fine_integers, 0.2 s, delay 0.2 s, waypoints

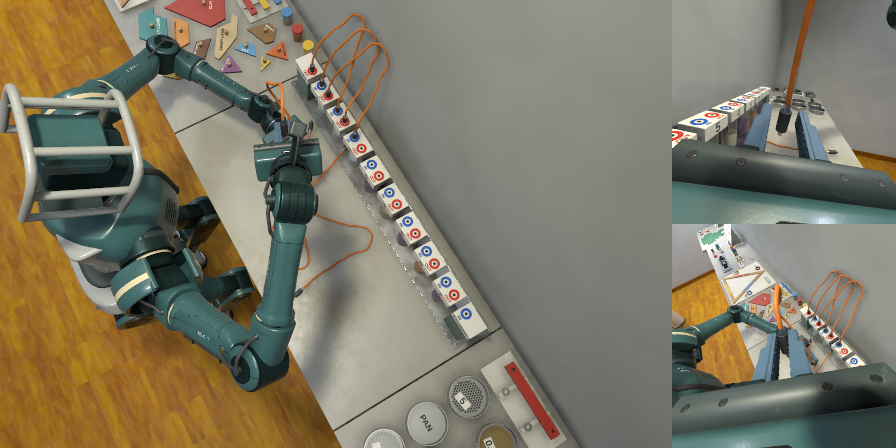R 405 -126 571, 30 81 -50, 94 -35 -1, 13. L 482 -53 203, 16 -98 15, -98 -17 -7, 30. Base. Camera 249 -540 1429, 17 23 -96, 88 -48 4
40496,-12594,57052,-19095,-13132,-10917,1259,48187,-5348,20291,11841,-10762,14549,3045,0,0,0

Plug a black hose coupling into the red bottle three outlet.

40491,-12591,57063,-19085,-13126,-10930,22,48178,-5330,20295,11963,-10833,14484,45,46,10,0
